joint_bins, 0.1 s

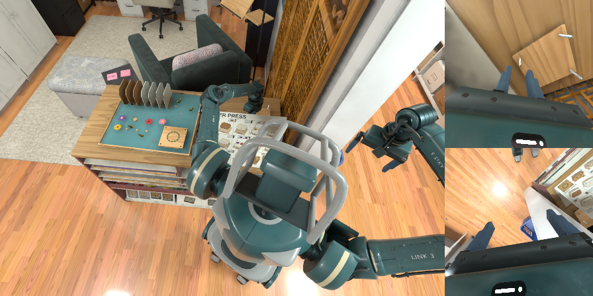R joints 147 41 -114 102 -47 98 -125, 372 -187 1322, 0 0 -100, 0 100 0, 110. L joints 96 36 -126 60 -67 65 97, 580 332 964, 0 0 -100, 98 -18 0, 30. Torso joints 497. Base. Camera -191 0 1952, 43 30 -85, 58 -81 1

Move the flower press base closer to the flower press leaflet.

128 128 128 128 128 128 128 255 128 128 128 128 128 127 128 69 128 128 128 128
